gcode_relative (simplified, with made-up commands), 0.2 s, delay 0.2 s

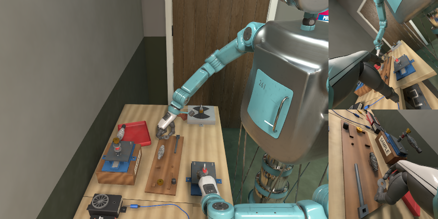R 425 -307 37, 1 0 -100, 95 30 1, 15, tips 17 26 107, 17 66 109, 7 45 65. L 403 138 131, -6 -44 -90, 11 89 -44, 96, tips 15 12 123, 24 -105 124, 6 -106 125. Base. Camera 657 649 825, -20 -82 -53, -97 25 -3

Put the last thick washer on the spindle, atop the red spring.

T1 G91 G1 X-12.1 Y37.8 Z14.0 A0.7 B-1.5 C0.0 S0.0
